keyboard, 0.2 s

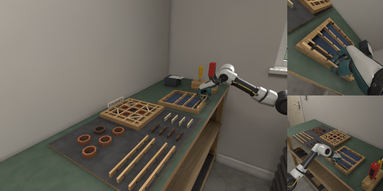R 374 424 990, 6 99 8, -82 0 57, 13, tips 15 33 125, 24 60 126, 6 61 125, -10 40 66, -21 39 59. Base. Camera 469, -1 36 93, 100 2 0

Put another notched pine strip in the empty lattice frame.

> f1 x1
